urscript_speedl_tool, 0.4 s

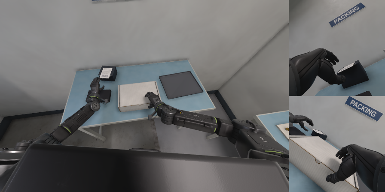R 22 573 317, -32 89 32, -24 -40 88, 61, tips 13 2 105, 18 75 105, 4 76 105, -10 76 102, -23 76 91. L -312 586 481, 10 51 85, 16 84 -52, 44, tips 12 -11 104, 18 -68 105, 4 -68 105, -10 -68 102, -23 -70 92. Base. Head 4 58. Camera 680, 0 85 53, 100 0 0

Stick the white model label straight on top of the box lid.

speedl(in_tool([-0.008, 0.004, -0.015, 0.00, 0.00, 0.00]), a=5) # right
rq_move(66) # right
set_thumb([0.000, 0.003, 0.000]) # right
set_index([0.000, 0.000, 0.000]) # right
set_middle([0.000, 0.000, 0.000]) # right
set_ring([0.000, 0.000, 0.000]) # right
set_little([0.000, 0.000, 0.000]) # right
speedl(in_tool([-0.004, -0.006, 0.015, 0.00, -0.02, 0.08]), a=5) # left
rq_move(115) # left
set_thumb([0.000, 0.000, 0.000]) # left
set_index([0.000, 0.000, 0.000]) # left
set_middle([0.000, 0.000, 0.000]) # left
set_ring([0.000, 0.000, 0.000]) # left
set_little([0.000, 0.000, 0.000]) # left
set_base([0.000, 0.000, 0.000])
set_head([0.00, 0.00])
